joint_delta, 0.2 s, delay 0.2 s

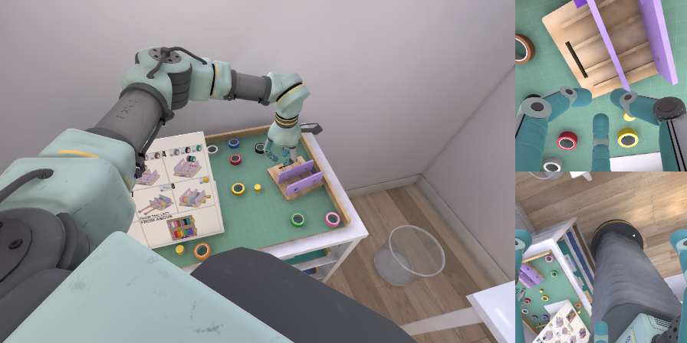R joints 160 57 -123 108 -98 135 3, 333 -334 543, 0 0 -100, -99 11 0, 142, tips 0 -82 147, 71 41 147, -71 41 147. L joints 84 33 -105 78 -117 84 -96, 571 218 110, 2 1 -100, -48 -88 -1, 23, tips 0 20 147, 17 -10 146, -17 -10 146. Torso joints 457. Base. Head 29 52. Camera 92 35 686, 54 30 -79, 49 -87 0

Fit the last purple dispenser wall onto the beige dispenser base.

R500500500499500500499500i500500500m500500500 L502642498577492492561500t500500500i500500500m500500500 E500500
